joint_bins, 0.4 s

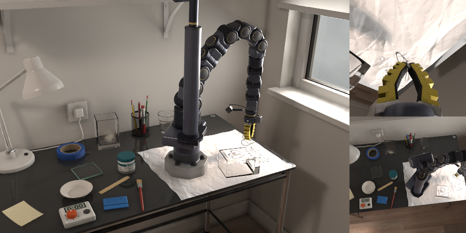R joints 128 14 6 33 -58 4 -66, -203 -236 65, -1 3 -100, -24 -97 -2, 2. Camera -351 1251 766, 28 -88 -39, -95 -31 1

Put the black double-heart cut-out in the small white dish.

94 112 135 135 144 139 145 12
